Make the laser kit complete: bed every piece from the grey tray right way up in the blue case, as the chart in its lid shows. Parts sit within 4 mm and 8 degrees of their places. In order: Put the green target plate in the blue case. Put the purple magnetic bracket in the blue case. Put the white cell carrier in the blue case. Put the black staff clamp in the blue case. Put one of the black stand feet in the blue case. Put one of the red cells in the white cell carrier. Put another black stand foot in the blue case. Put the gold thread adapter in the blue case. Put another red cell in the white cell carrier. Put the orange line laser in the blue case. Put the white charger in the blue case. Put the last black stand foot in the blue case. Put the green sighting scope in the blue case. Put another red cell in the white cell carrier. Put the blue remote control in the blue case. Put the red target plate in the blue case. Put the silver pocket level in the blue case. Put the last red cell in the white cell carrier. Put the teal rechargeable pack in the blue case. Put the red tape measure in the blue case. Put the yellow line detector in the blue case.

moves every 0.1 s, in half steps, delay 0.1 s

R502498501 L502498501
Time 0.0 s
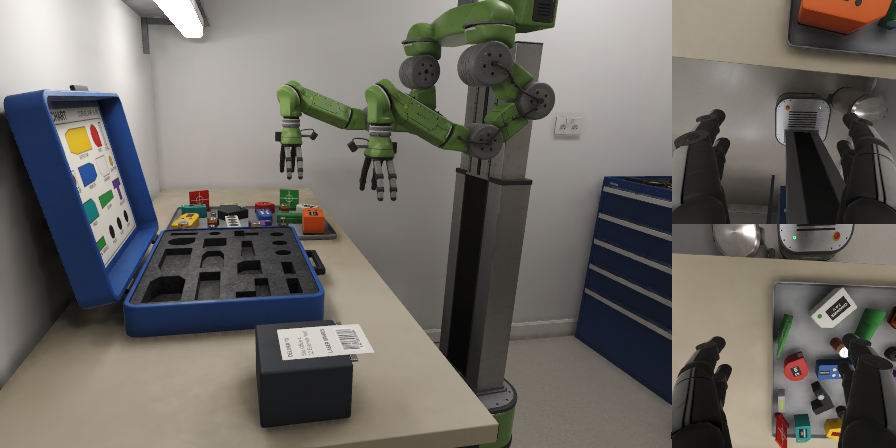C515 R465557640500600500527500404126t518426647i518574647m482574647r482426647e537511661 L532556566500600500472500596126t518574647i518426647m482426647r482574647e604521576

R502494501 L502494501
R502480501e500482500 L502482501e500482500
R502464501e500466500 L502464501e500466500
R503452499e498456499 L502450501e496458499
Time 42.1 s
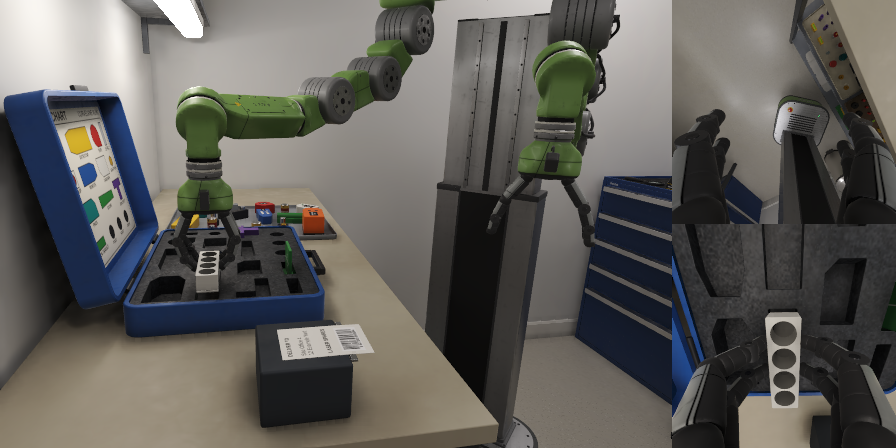C515 R446568446500600500597500523030t518477646i518523646m482523646r482477646e497497504 L589547437500600500409500541126t518574647i518426647m482426647r482574647e624510501

R501504503
R502502501
hold
hold
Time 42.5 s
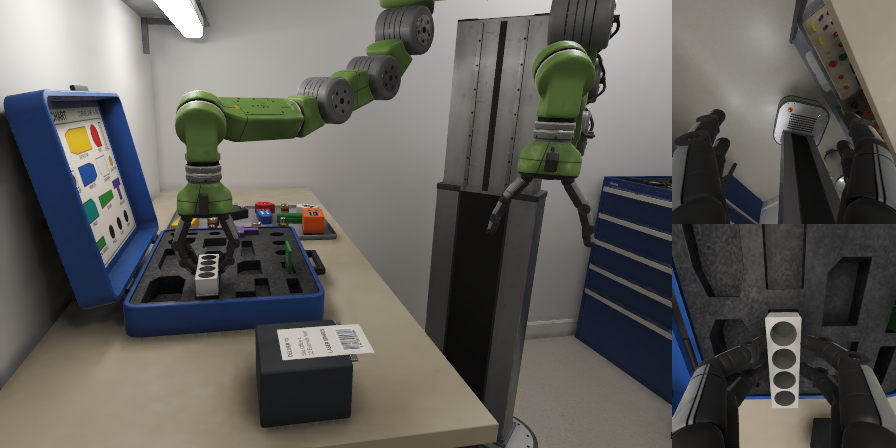C515 R446569446500600500597500523030t518477646i518523646m482523646r482477646e497497504 L589547437500600500409500541126t518574647i518426647m482426647r482574647e624510501

R503498503
hold
R501498503
hold
hold
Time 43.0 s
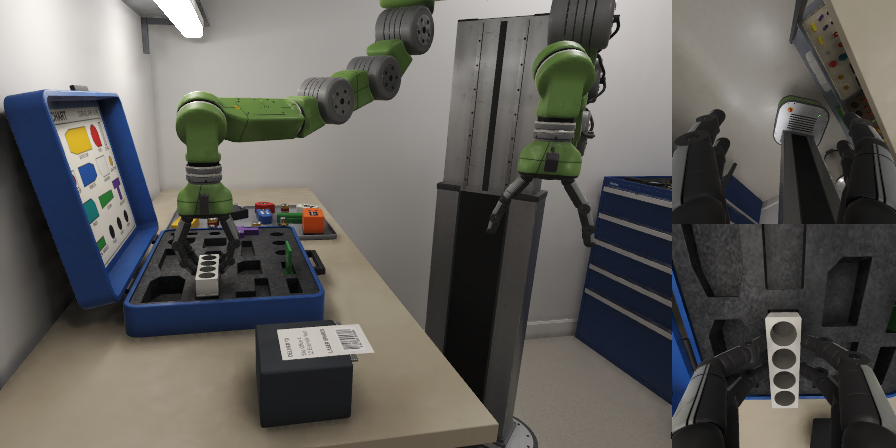C515 R446569446500600500597500523030t518477646i518523646m482523646r482477646e497497504 L589547437500600500409500541126t518574647i518426647m482426647r482574647e624510501

R503500503
R503502503
R503504503
R503504503
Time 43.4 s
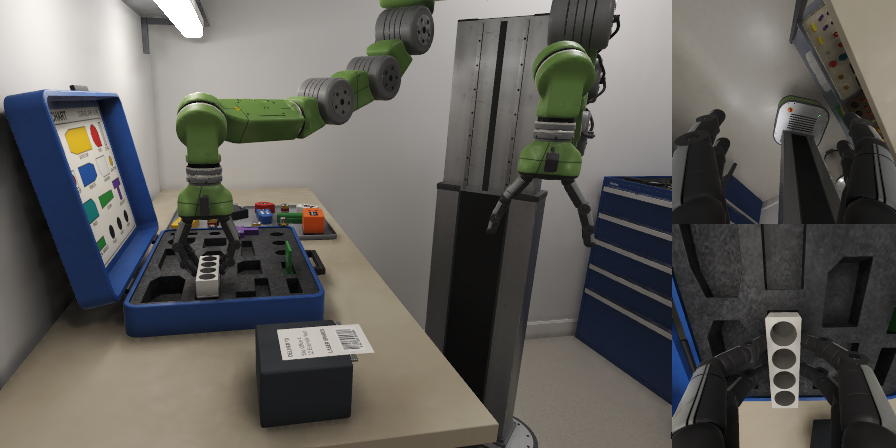C515 R446570447500600500597500523030t518477646i518523646m482523646r482477646e497497504 L589547437500600500409500541126t518574647i518426647m482426647r482574647e624510501

R501506503
R502508501
R504508501
R503508503
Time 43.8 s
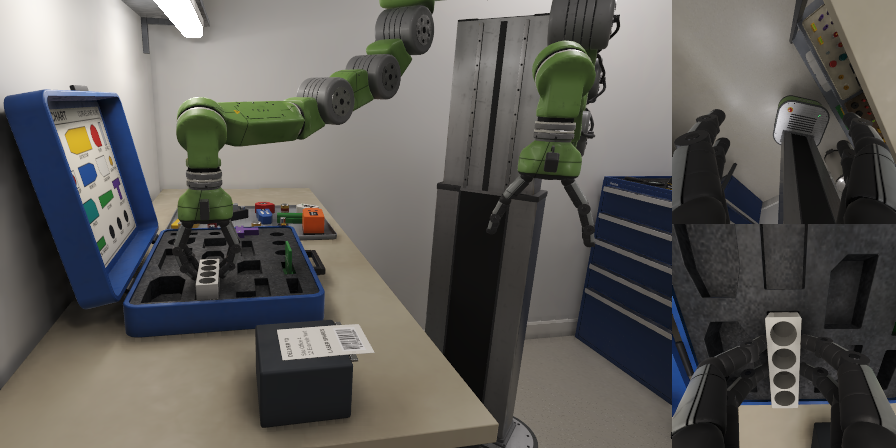C515 R446572446500600500597500523030t518477646i518523646m482523646r482477646e497497504 L589547437500600500409500541126t518574647i518426647m482426647r482574647e624510501

R501506503
R501506503
R503506503
R503506503
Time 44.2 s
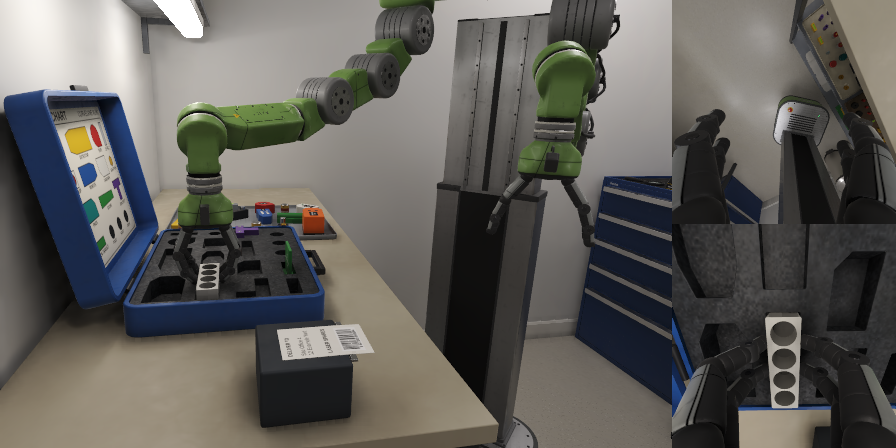C515 R446574447500600500597500523030t518477646i518523646m482523646r482477646e496497504 L589547437500600500409500541126t518574647i518426647m482426647r482574647e624510501

hold
hold
R504502501t500512496i500483495m500483494r500517495
R502504501t500504499i500494499m500494499r500506499
Rt500499500i500501500m500501500r500499500
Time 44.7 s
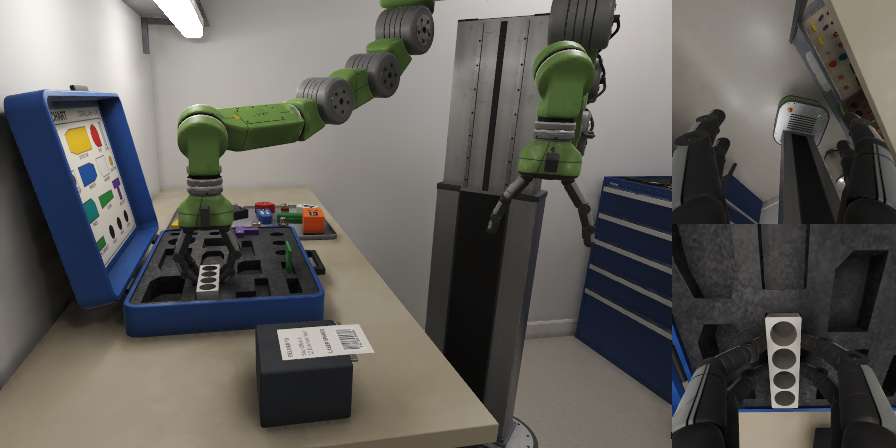C515 R446575446500600500597500523030t518477646i518523646m482523646r482477646e496496503 L589547437500600500409500541126t518574647i518426647m482426647r482574647e624510501

R503502503t500499500i500501500m500501500r500499500
R503500503t500498500i500502500m500502500r500498500
R501496503t500498500i500502500m500502500r500498500
R503486503t500496500i500504500m500504500r500496500
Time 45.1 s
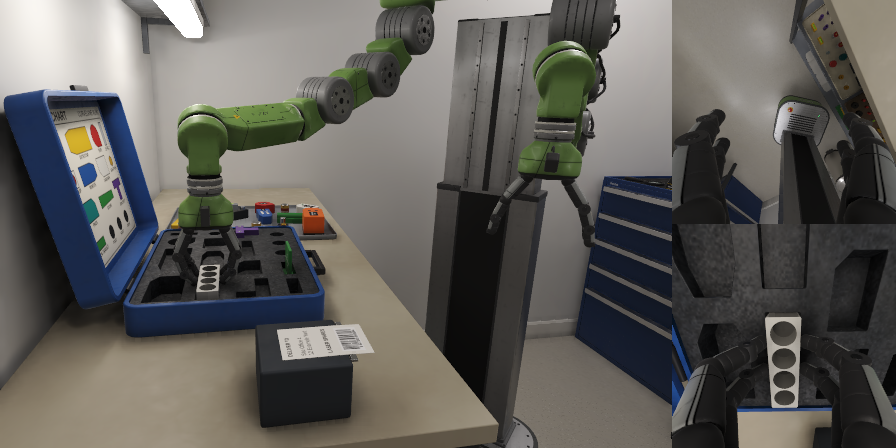C515 R446575446500600500597500523035t518475647i518525646m482525646r482475646e496497504 L589547437500600500409500541126t518574647i518426647m482426647r482574647e624510501

R502472505r500496500
R500460519499504502500
R499454538500506500500r500499500
R495460568500510500500m500501500
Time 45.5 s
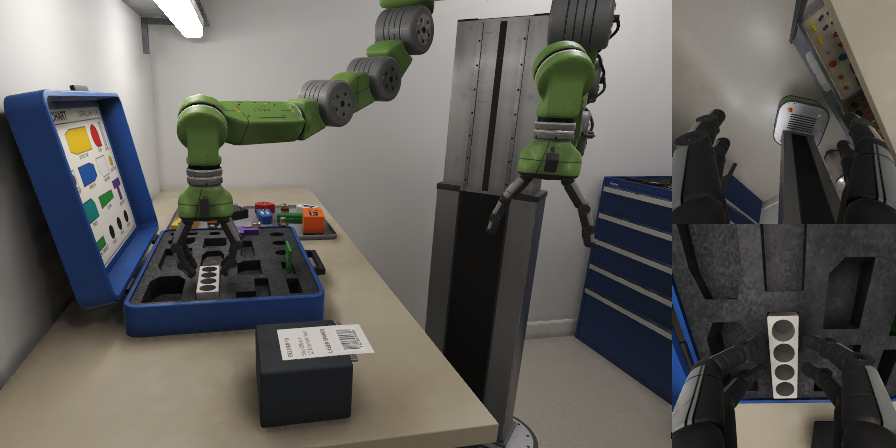C515 R446568449500600500598500521042t518471647i518529646m482529646r482471646e498500508 L589547437500600500409500541126t518574647i518426647m482426647r482574647e624510501

R489470596500516500500
R486486621503522499500
R484496634503524499500
R483500641501524498500
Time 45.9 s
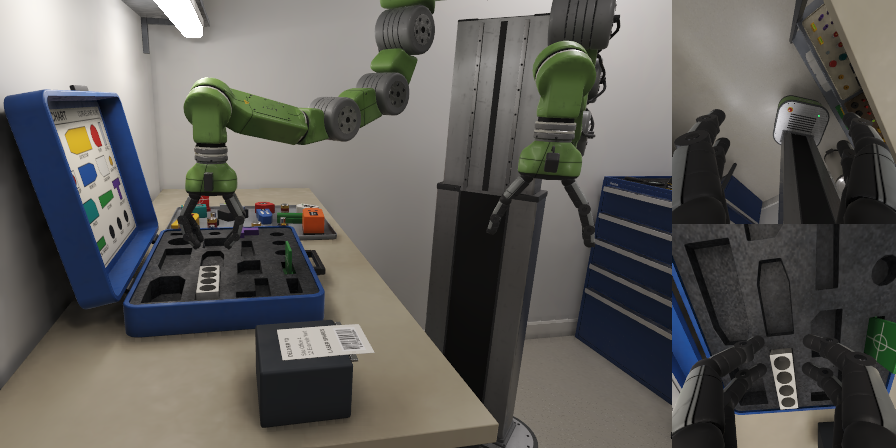C515 R444563471499600499600501508042t518471647i518529646m482529646r482471646e503510524 L589547437500600500409500541126t518574647i518426647m482426647r482574647e624510501

R483500641503524499500
R483500641503524499500
R483500641503524499500
R484500639503524499500
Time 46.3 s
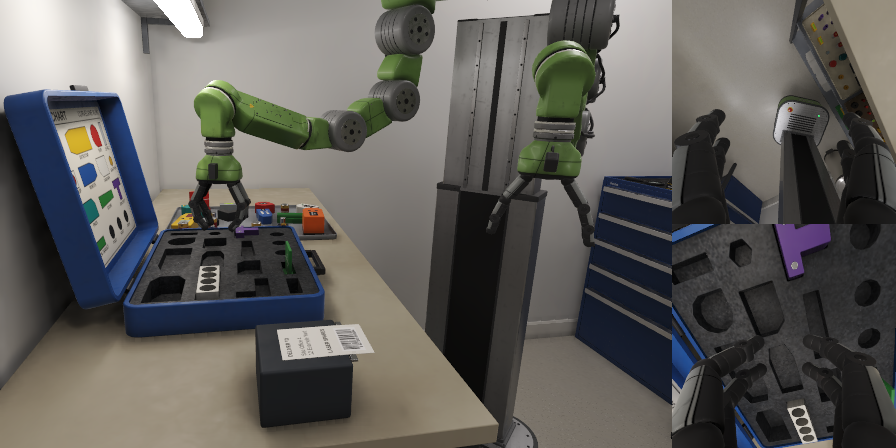C515 R440563501499600499599501490042t518471647i518529646m482529646r482471646e507516540 L589547437500600500409500541126t518574647i518426647m482426647r482574647e624510501

R484500639503524499500
R483500641503524499500
R485500641503524499500
R485502641503524499500
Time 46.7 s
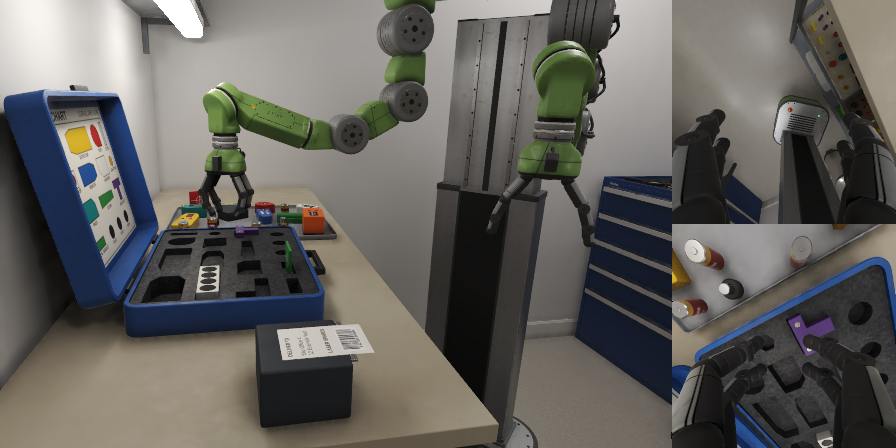C515 R436563531500600499596500472042t518471647i518529646m482529646r482471646e510517551 L589547437500600500409500541126t518574647i518426647m482426647r482574647e624510501

R483506641503524499500e495488543 Le500502500
R484508639502524501500
R485508641502524501500
R485510641502524501500
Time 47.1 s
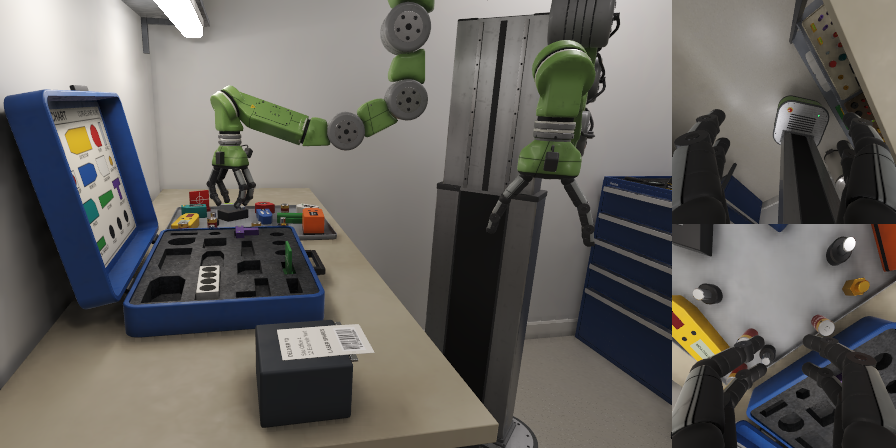C515 R432565562500600499589499455042t518471647i518529646m482529646r482471646e508515560 L589547437500600500409500541126t518574647i518426647m482426647r482574647e624510500

R484512639502524501500
R485514635502524501500
R486516627504522501500
R491520603504518501500
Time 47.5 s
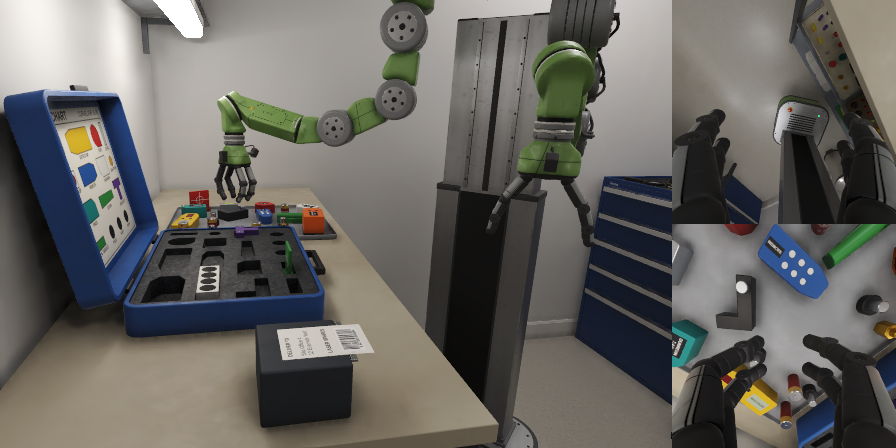C515 R429568591500600499580499440042t518471647i518529646m482529646r482471646e501513571 L589547437500600500409500541126t518574647i518426647m482426647r482574647e624510500

R494522575502512501500
R497520544502508501500
R500516519
R502510505
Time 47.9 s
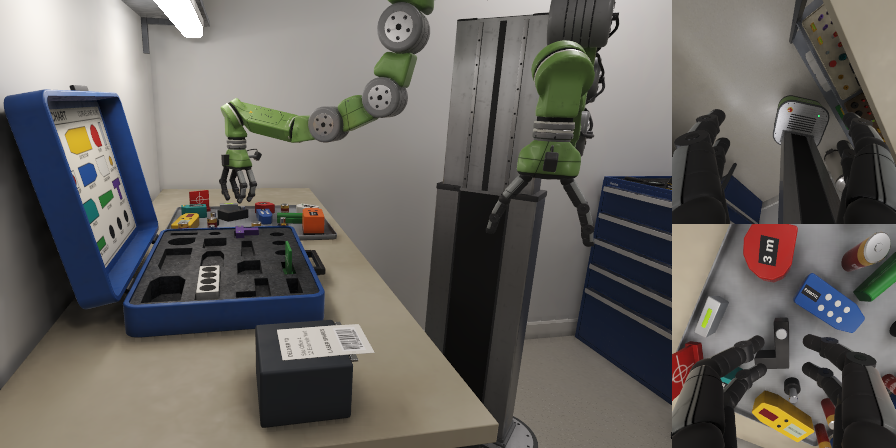C515 R427573605501600500575499434042t518471647i518529646m482529646r482471646e498513576 L589547437500600500409500541126t518574647i518426647m482426647r482574647e624510500

hold
hold
hold
R504504501t500505500i500495500m500495500r500505500
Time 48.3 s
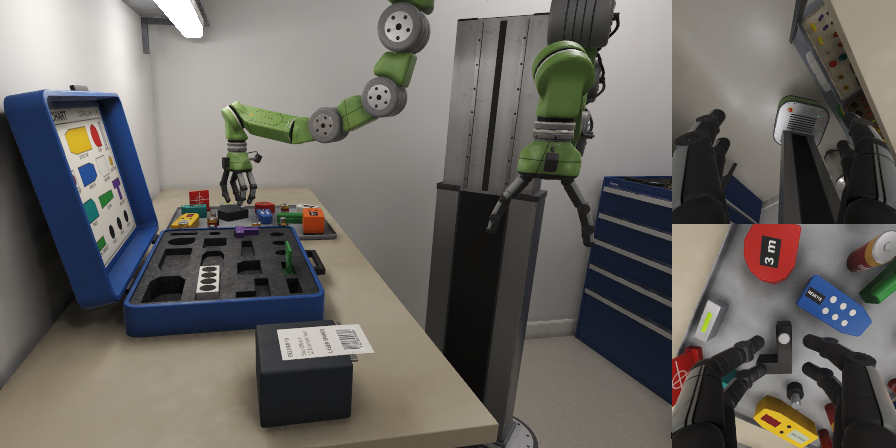C515 R427574605500600500575500434042t518471647i518529646m482529646r482471646e498513576 L589547437500600500409500541126t518574647i518426647m482426647r482574647e624510500

R504514501
R504526501499498502500t500505500
R504534501i500496499m500496499r500504499
R504530501t500508498i500489497m500489497r500511497
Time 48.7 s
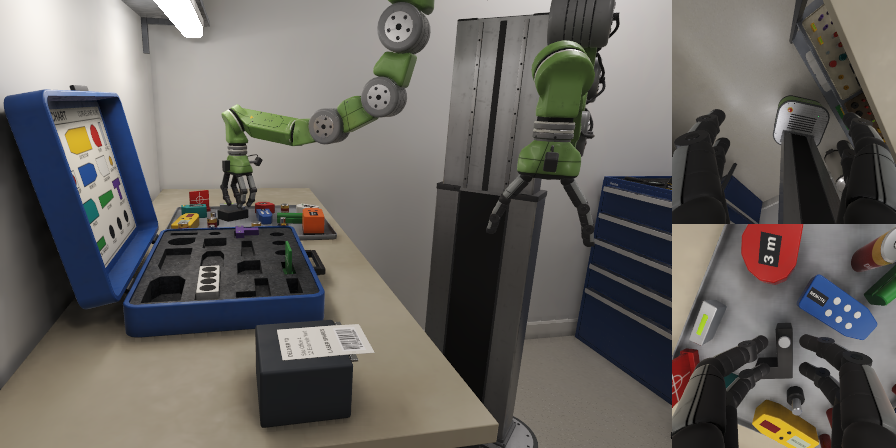C515 R428578606500600500575500434033t518476647i518525646m482525646r482475646e499515576 L589547437500600500409500541126t518574647i518426647m482426647r482574647e624510500

R502520501t500502500i500497500m500497500r500502500
R502510501t500499500i500502501m500502501r500498501
Rt500496501m500505502r500495502
hold
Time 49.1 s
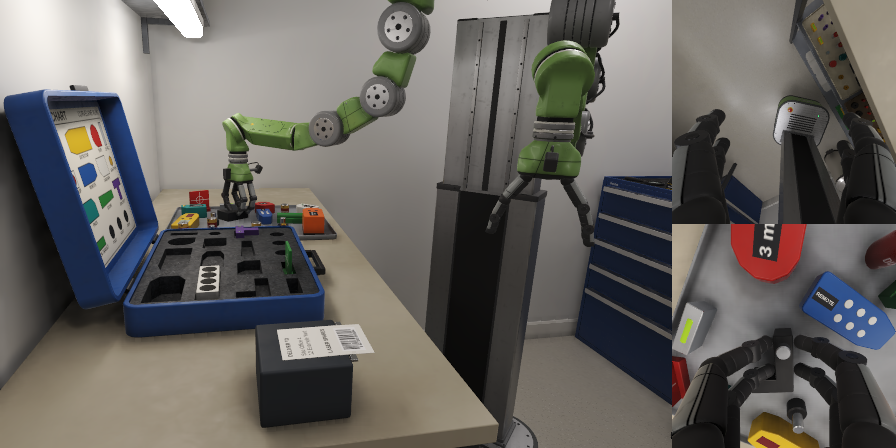C515 R427583606500600500575500434027t518478646i518521646m482522646r482478646e499515576 L589547437500600500409500541126t518574647i518426647m482426647r482574647e624510500

hold
Rt500502500i500498500m500497500r500503500
Rt500505500i500495500m500495500r500505500
Rm500495500r500505500
Rt500505500i500495500m500495500r500505500
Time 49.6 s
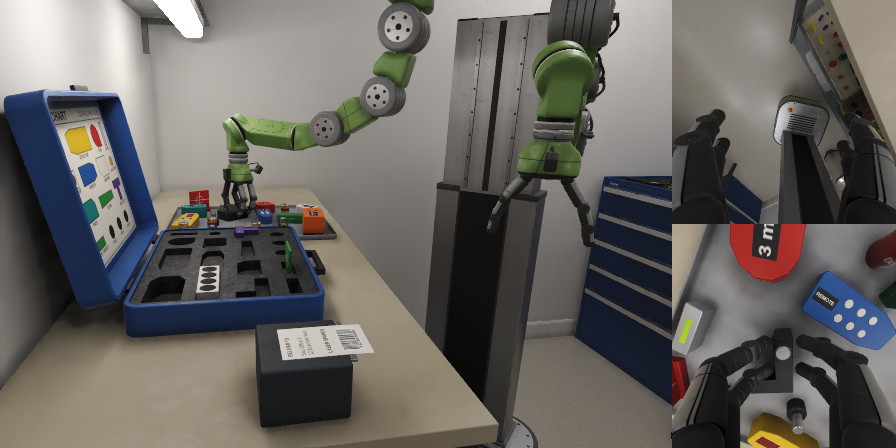C515 R427583606500600500575500434023t518481647i518520646m482520647r482480647e499515576 L589547437500600500409500541126t518574647i518426647m482426647r482574647e624510500

Rt500505500i500495500m500495500r500505500
Rt500502500i500495500m500495500r500505500
Rt500504499i500494498m500493498r500506498
Rt500513494i500482492m500481491r500518492
Rt500521490i500471485m500470484r500529485
Rt500523489i500469484m500468483r500532483
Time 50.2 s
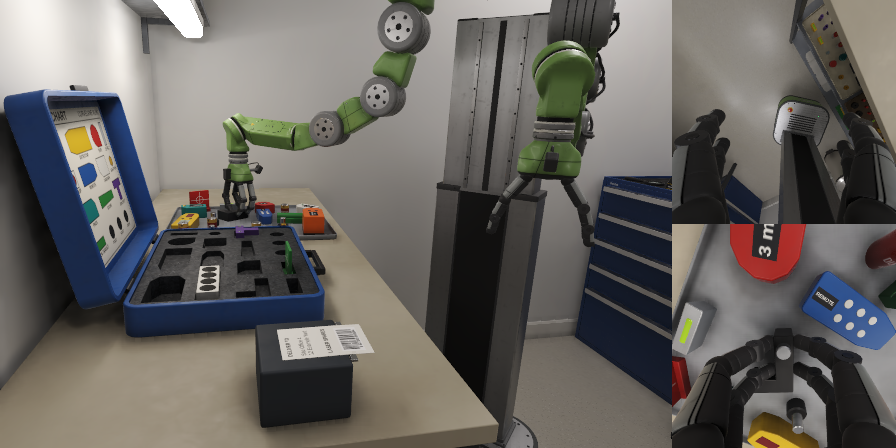C515 R428583606500600500575500434017t518484646i518516646m482516646r482484647e499516576 L589547437500600500409500541126t518574647i518426647m482426647r482574647e624510500

Rt500521489i500470484
R503488499m500470484r500531484
R503474499
R504456495t500521490m500469484
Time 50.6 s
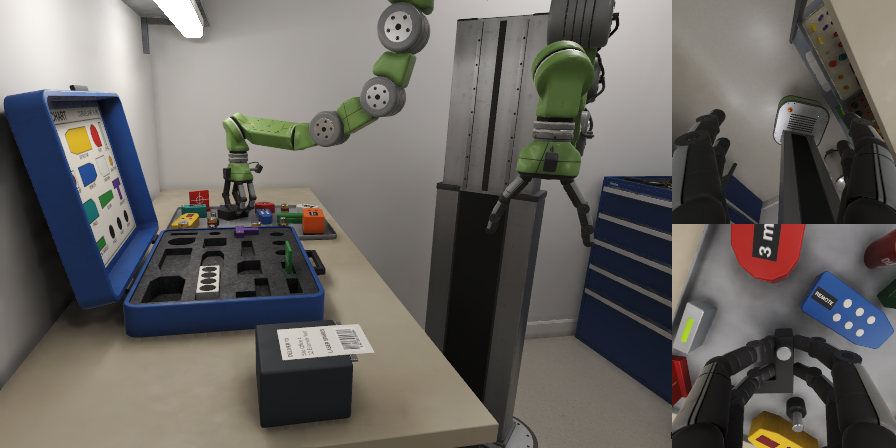C515 R428581606500600500575500434016t518484646i518516646m482516646r482484646e499515576 L589547437500600500409500541126t518574647i518426647m482426647r482574647e624510500

R506442489500498500500
R512438466501494498500
R518438443500490500500
R527450414500486500500
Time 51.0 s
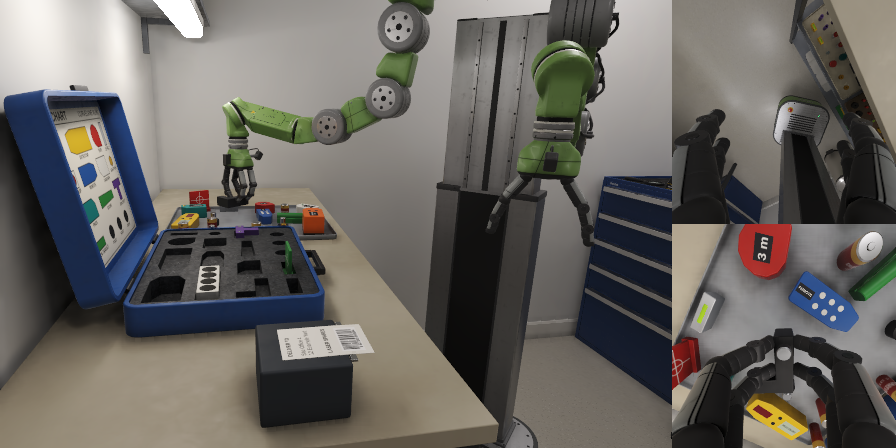C515 R430568598499600501578501437016t518484646i518516646m482516646r482484646e502514572 L589547437500600500409500541126t518574647i518426647m482426647r482574647e624510500

R532464393499482497500
R534476381499480497500
R537482375498478499500
R537484375498478499500
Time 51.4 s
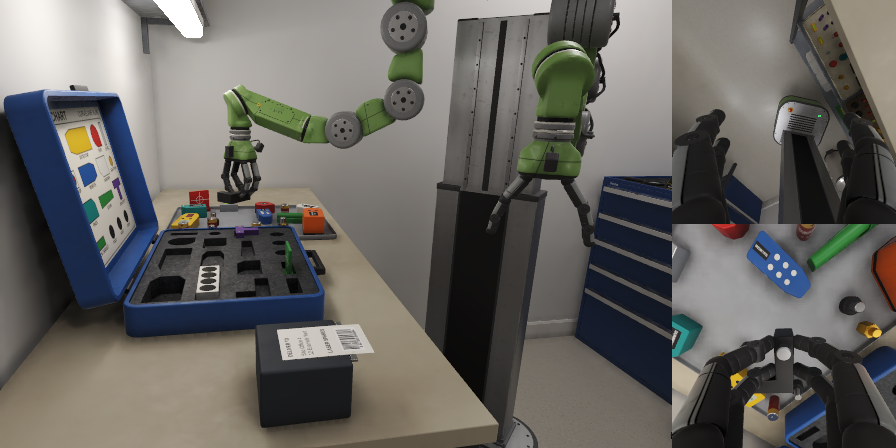C515 R436562573499600501586501450016t518484646i518516646m482516646r482484646e512516562 L589547437500600500409500541126t518574647i518426647m482426647r482574647e624510500

R537484375499478497500
R537486373499478497500
R537486373498478499500
R537484373498480499500
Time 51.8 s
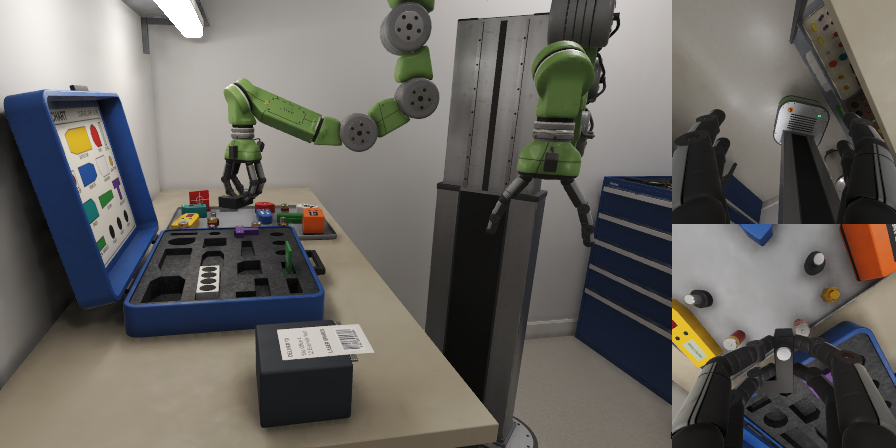C515 R444559546499600501593501464016t518484646i518516646m482516646r482484646e518516554 L589547437500600500409500541126t518574647i518426647m482426647r482574647e624510500

R537484375498480499500
R537484375498478499500
R539484374498478499500
R537484373496478499500
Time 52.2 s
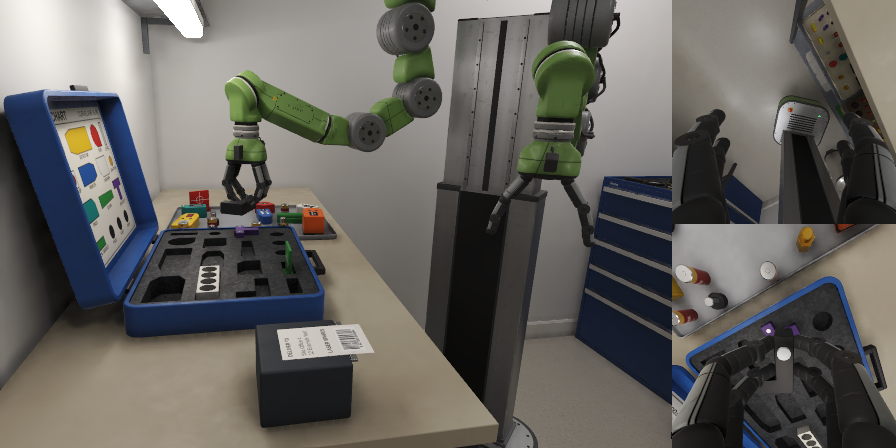C515 R451556518499600501598501480016t518484646i518516646m482516646r482484646e520515547 L589547437500600500409500541126t518574647i518426647m482426647r482574647e624510500

R537484375496478499500
R537484375498480499500
R537486373498480499500
R537486373498478499500
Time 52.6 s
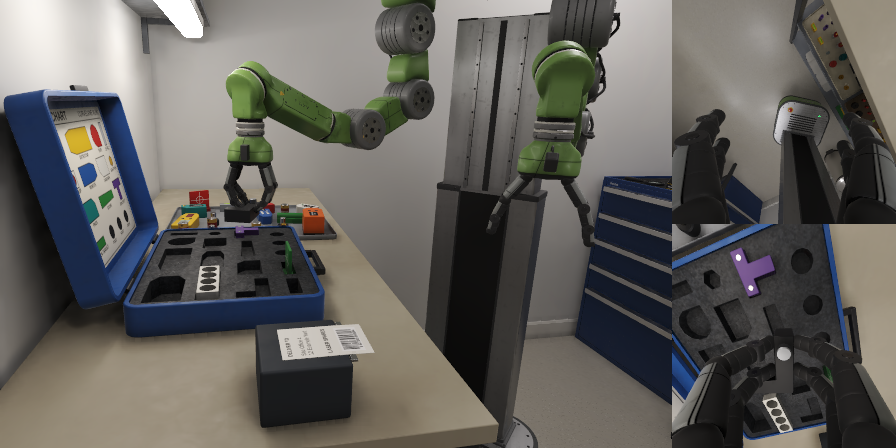C515 R459553490500600501600500495016t518484646i518516646m482516646r482484646e517512536 L589547437500600500409500541126t518574647i518426647m482426647r482574647e624510501

R538488376498478499500
R539492374498478499500e487476429 Le500502500
R536496377497478501500
R532504386497480501500
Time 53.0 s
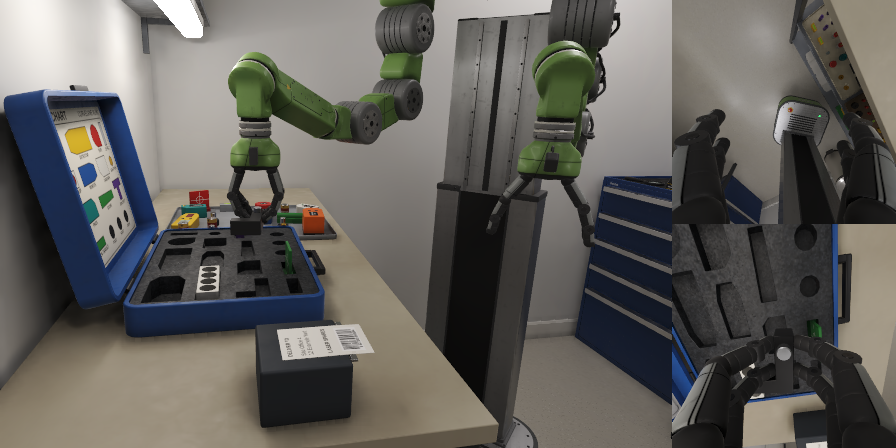C515 R466552463500600502599500512016t518484646i518516646m482516646r482484646e513507520 L589547437500600500409500541126t518574647i518426647m482426647r482574647e624510501

R529514402496484501500
R523530430496488501500
R516544455497492501500
R508550477
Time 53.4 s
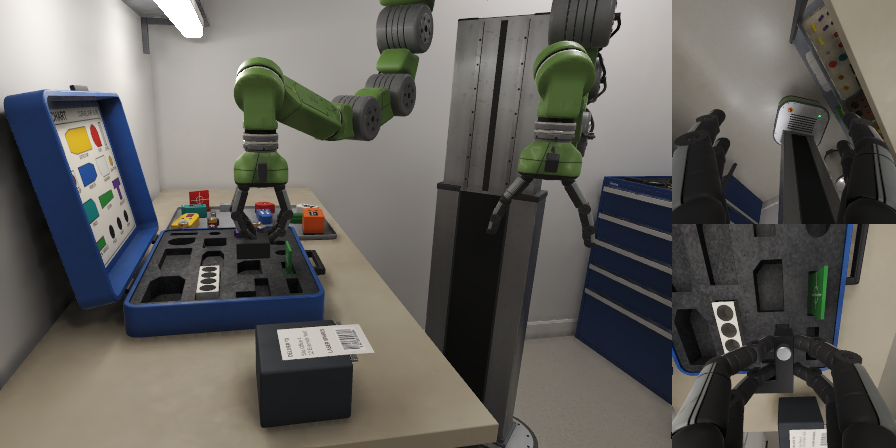C515 R471558446500600502598500521016t518484646i518516646m482516646r482484646e513506510 L589547437500600500409500541126t518574647i518426647m482426647r482574647e624510501

R502548494
R501538503
R501524503
R501510503
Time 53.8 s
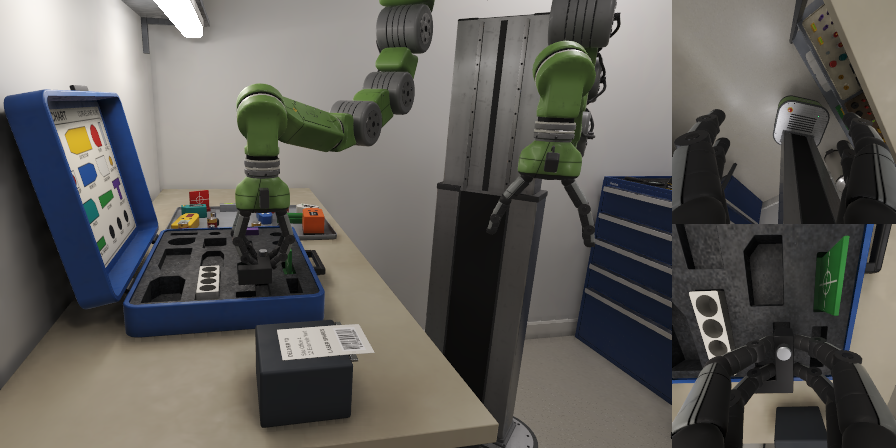C515 R471567445500600501598500522016t518484646i518516646m482516646r482484646e513509510 L589547437500600500409500541126t518574647i518426647m482426647r482574647e624510501

R501502503
hold
hold
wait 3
R499498502
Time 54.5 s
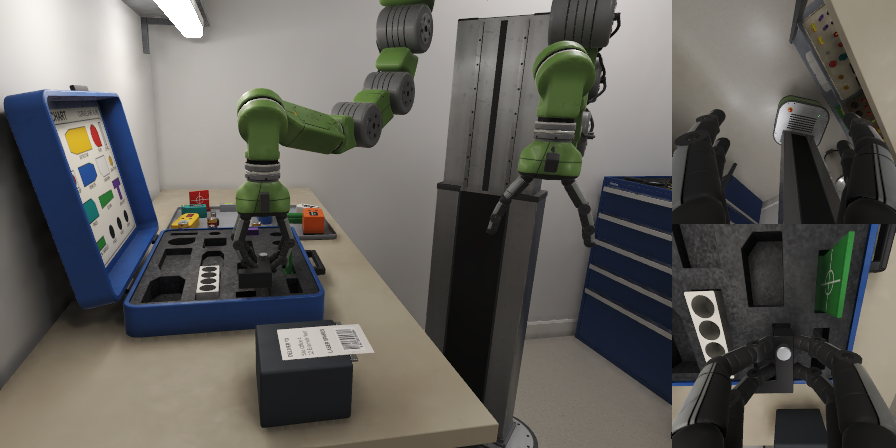C515 R471568445500600500598500522016t518484646i518516646m482516646r482484646e513509510 L589547437500600500409500541126t518574647i518426647m482426647r482574647e624510501

hold
hold
hold
R499502504
R494506504498498499500
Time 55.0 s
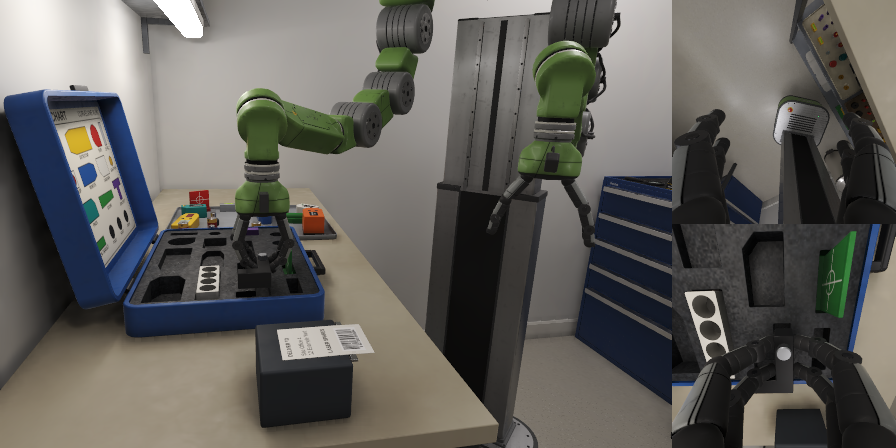C515 R471568445500600500598500522016t518484646i518516646m482516646r482484646e513509510 L589547437500600500409500541126t518574647i518426647m482426647r482574647e624510501

R495506502
R499506502500500500500
R501504503
R501502503
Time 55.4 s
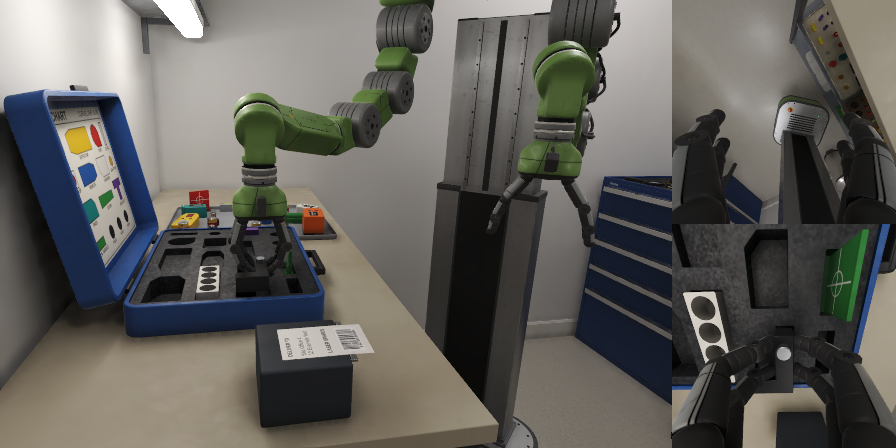C515 R470570445500600500597500522016t518484646i518516646m482516646r482484646e512509510 L589547437500600500409500541126t518574647i518426647m482426647r482574647e624510501

hold
R501500503
hold
hold
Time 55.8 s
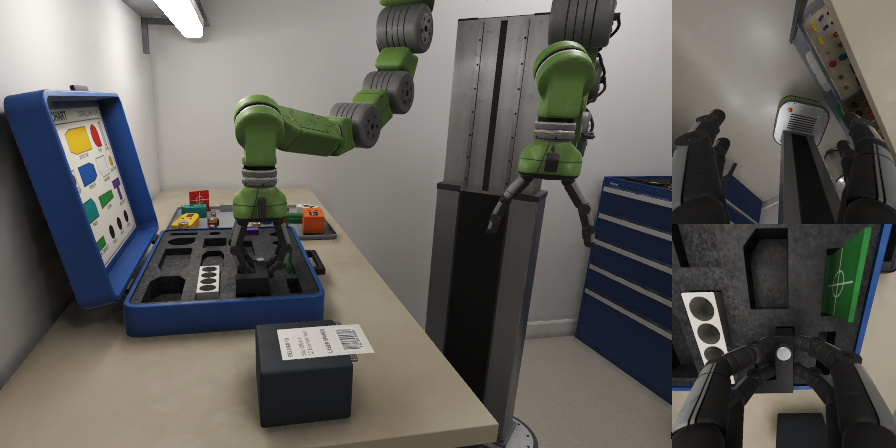C515 R470570445500600500597500522016t518484646i518516646m482516646r482484646e512510510 L589547437500600500409500541126t518574647i518426647m482426647r482574647e624510501

hold
R504498501
R506500502500498500500
R503504503500496500500
R501506503
R501508503
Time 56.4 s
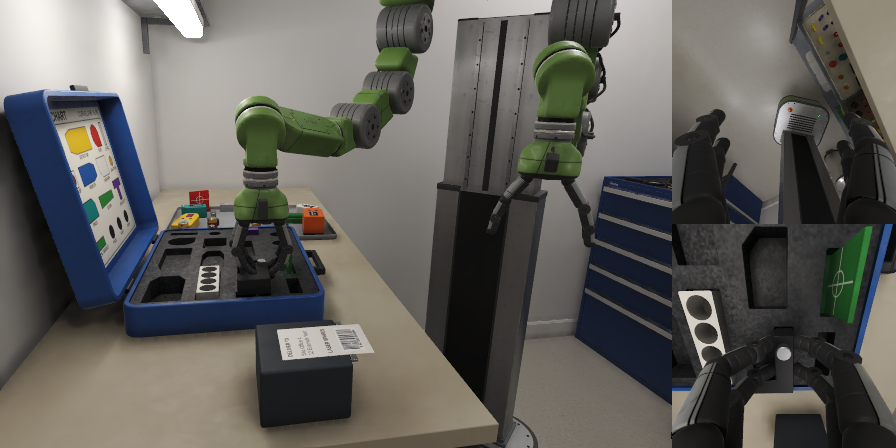C515 R471571445500600500597500524016t518484646i518516646m482516646r482484646e513510510 L589547437500600500409500541126t518574647i518426647m482426647r482574647e624510501

R501508503t500520491r500531483
R501508503
R501508503
R501508503
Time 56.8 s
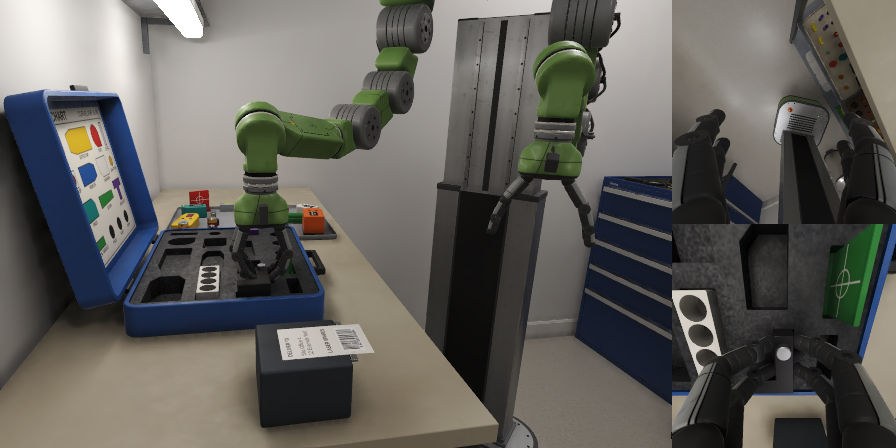C515 R471573445500600500597500524016t518484646i518516646m482516646r482484646e513510510 L589547437500600500409500541126t518574647i518426647m482426647r482574647e624510501

R501508503
R501506503
hold
hold
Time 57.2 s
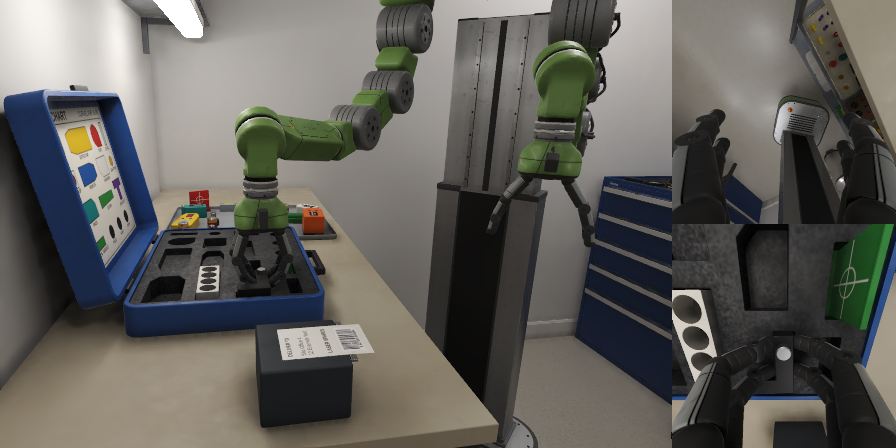C515 R471575445500600500597500524016t518484646i518516646m482516646r482484646e513511510 L589547437500600500409500541126t518574647i518426647m482426647r482574647e624510501

hold
R501504503t500510496i500484494m500483493r500517493
R501506503t500499500i500499500m500499500r500501500
R501504503i500501500m500501500r500499500
R501502503t500499500i500502500m500502500r500499500
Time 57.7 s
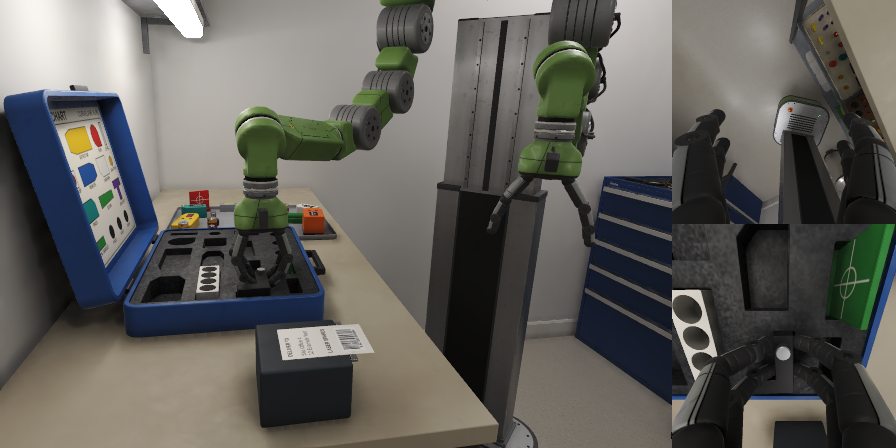C515 R471575445500600500597500524019t518482646i518517646m482517646r482483646e513511510 L589547437500600500409500541126t518574647i518426647m482426647r482574647e624510501

R501500503t500499500i500502500m500502500r500498500
R501496503t500498500i500502500m500502500r500498500
R501488503t500497500i500503500m500503500r500496500
R501474503
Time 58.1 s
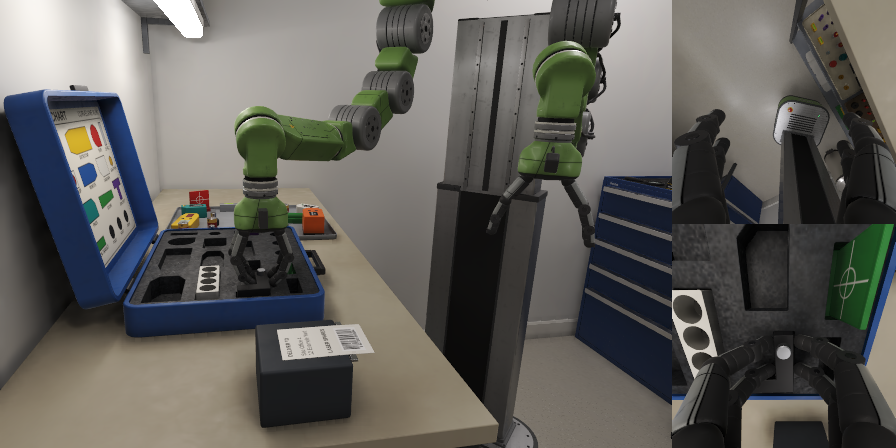C515 R470574445500600500597500524024t518480646i518520646m482519646r482481646e513511510 L589547437500600500409500541126t518574647i518426647m482426647r482574647e624510501

R502452505m500503500
R500434506500502500500t500499500
R490430522500504500500t500499500i500501500r500499500
R481438542500506500500
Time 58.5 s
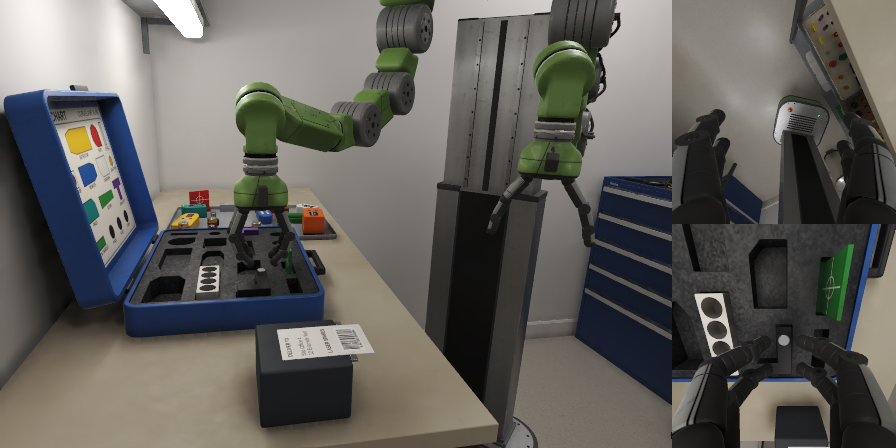C515 R470561447499600500597501522027t518478646i518521646m482522646r482478646e513508512 L589547437500600500409500541126t518574647i518426647m482426647r482574647e624510501

R464458570501510498500
R451478595503514499500
R442496613503518499500
R438506620502520501500
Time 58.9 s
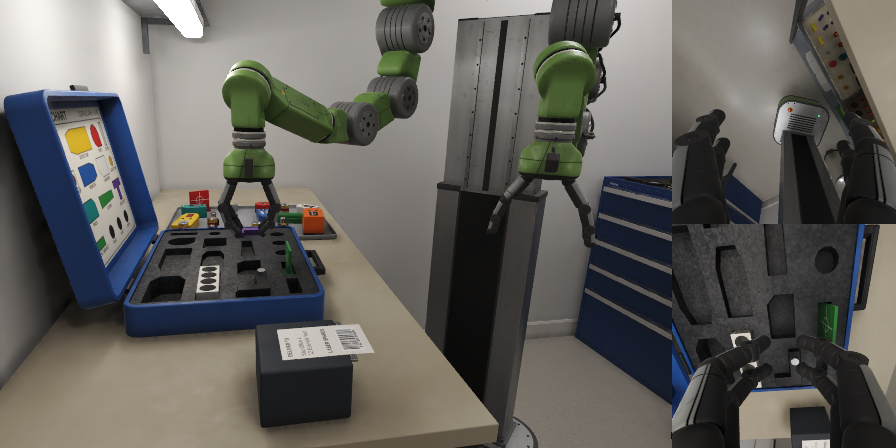C515 R460556466500600500599500512028t518478646i518522646m482522646r482478646e511510522 L589547437500600500409500541126t518574647i518426647m482426647r482574647e624510501

R437512622500520500500
R437514622503520499500
R436512624503520499500
R439512623502520501500
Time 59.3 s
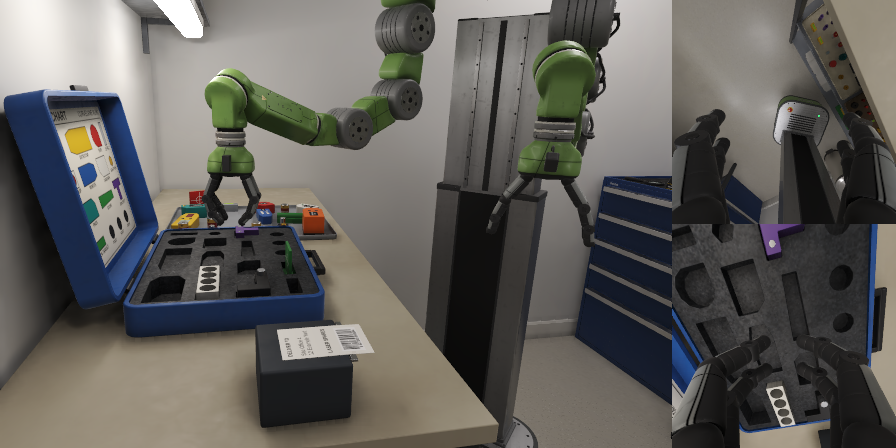C515 R446559493500600499600500497028t518478646i518522646m482522646r482478646e508513535 L589547437500600500409500541126t518574647i518426647m482426647r482574647e624510501

R439512623502520501500
R439514623502518501500
R440514621502518501500
R440514619502520501500
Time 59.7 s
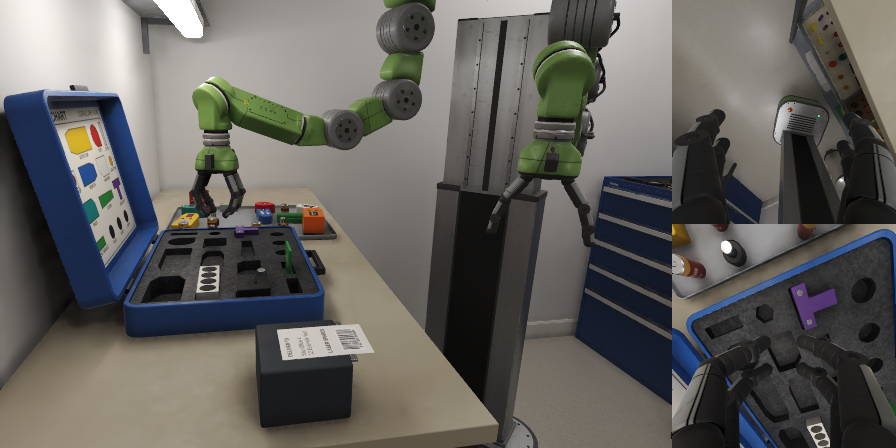C515 R432562519501600500599499483028t518478646i518522646m482522646r482478646e503514544 L589547437500600500409500541126t518574647i518426647m482426647r482574647e624510500

R444520609501518503500
R450528597501516503500
R463534572501512503500
R479536548502508501500
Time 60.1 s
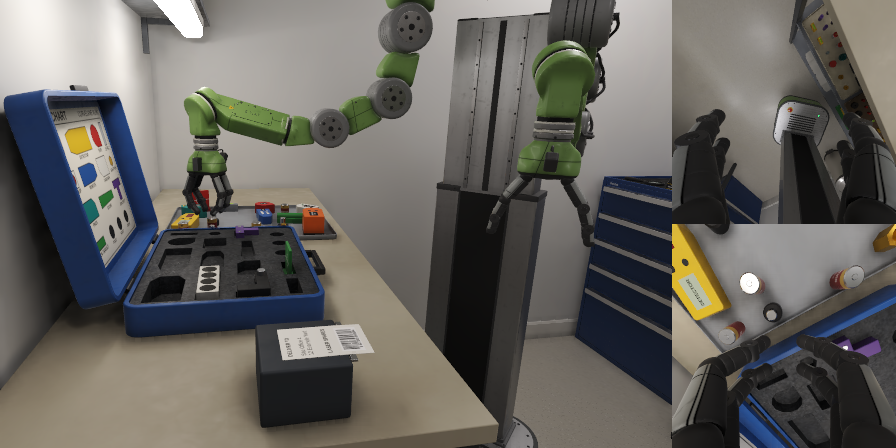C515 R421568540501600499596499471028t518478646i518522646m482522646r482478646e496514551 L589547437500600500409500541126t518574647i518426647m482426647r482574647e624510500

R492530523
R498520506
R502510501
R502502501
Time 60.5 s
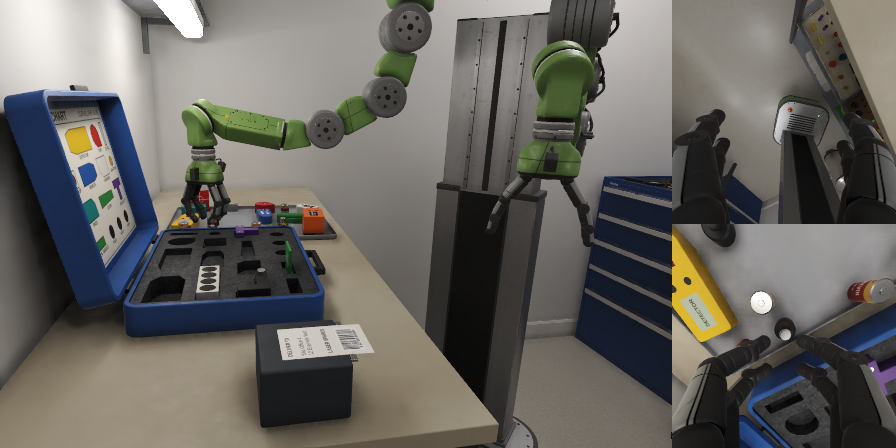C515 R419573543501600500595499470028t518478646i518522646m482522646r482478646e495514552 L589547437500600500409500541126t518574647i518426647m482426647r482574647e624510500

R504500501499500502500
hold
hold
hold
hold
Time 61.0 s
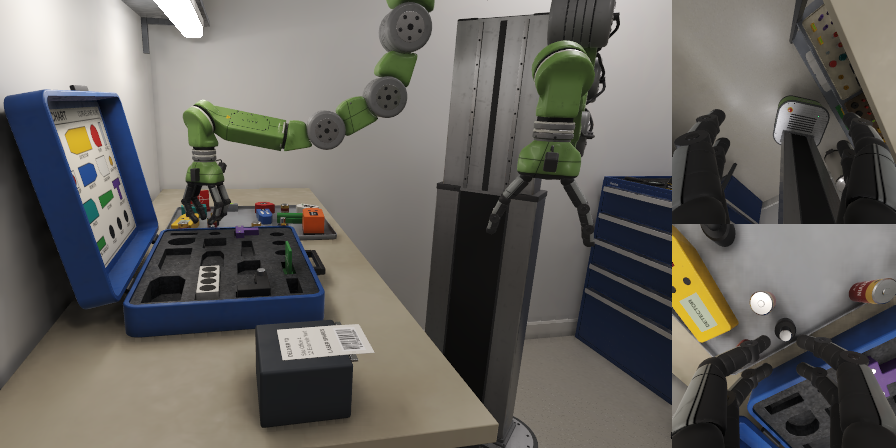C515 R419573543500600500595500470028t518478646i518522646m482522646r482478646e496515552 L589547437500600500409500541126t518574647i518426647m482426647r482574647e624510500

hold
R505498498
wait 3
R504502499
R504508499
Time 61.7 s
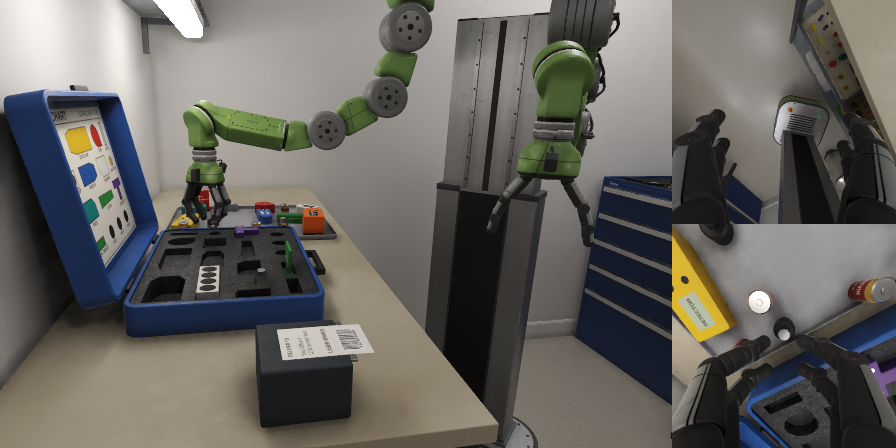C515 R419574543500600500595500470028t518478646i518522646m482522646r482478646e496515552 L589547437500600500409500541126t518574647i518426647m482426647r482574647e624510500

R506520500
R506528500
R504524499
R503518499
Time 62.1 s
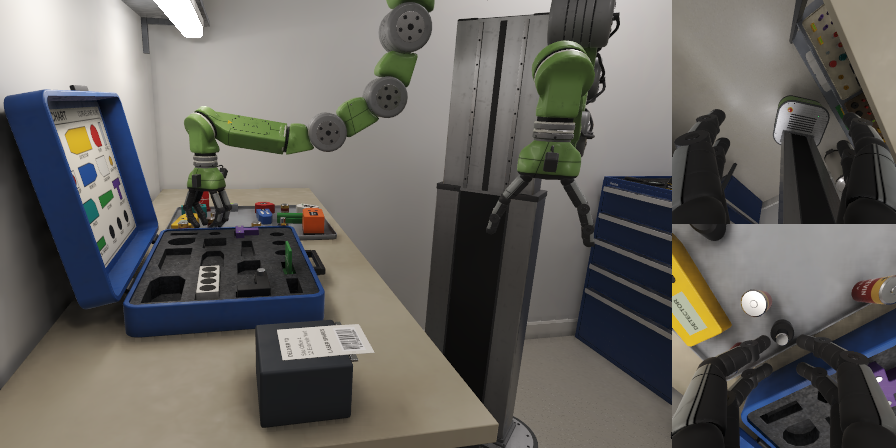C515 R420579543500600500595500470028t518478646i518522646m482522646r482478646e497516552 L589547437500600500409500541126t518574647i518426647m482426647r482574647e624510500

hold
R503508497m500503501
hold
Rm500504501
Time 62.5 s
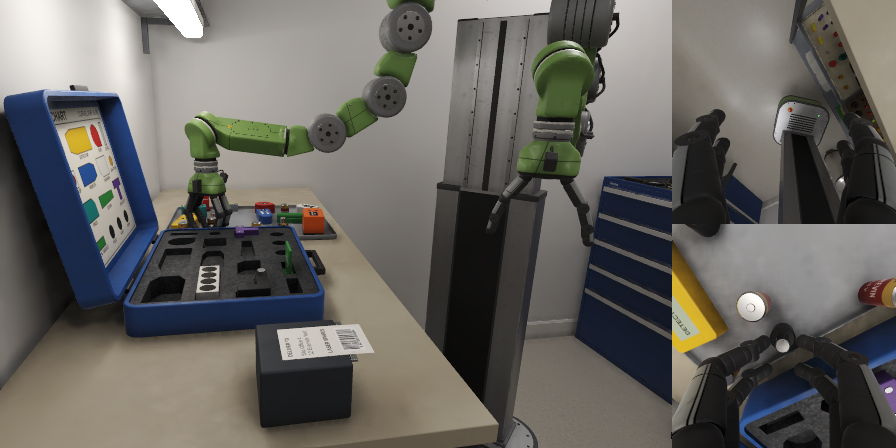C515 R420581543500600500595500470028t518478646i518522646m482520646r482478646e497517552 L589547437500600500409500541126t518574647i518426647m482426647r482574647e624510500

Rm500504501
Rm500505501
Rt500502500i500498500m500500501r500502500
Rt500504500i500496500m500497501r500504500
Rt500504500r500504500
Rt500504500i500496500m500495500r500504500
